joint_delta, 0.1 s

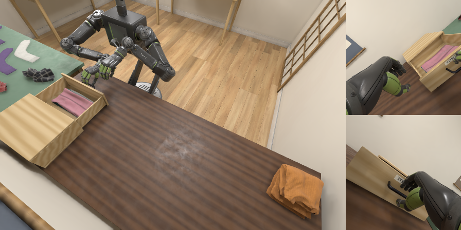R joints 71 18 -104 121 -15 -105 99, 476 2 79, 70 0 -71, 71 1 70, 34, tips 15 22 125, 21 71 125, 4 71 125, -13 72 122, -27 73 109. L joints 54 55 -28 138 47 -88 47, 458 205 235, 41 -7 -91, -89 17 -42, 34, tips 15 -22 124, 21 -71 125, 4 -72 125, -12 -71 121, -27 -74 109. Torso joints 314. Base. Camera 903 868 886, -51 -24 -83, -49 87 5

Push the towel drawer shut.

R494498498484496511504500t500500500m500500500r500500500l500500500 Lt500500500i500500500m500500500r500500500l500500500
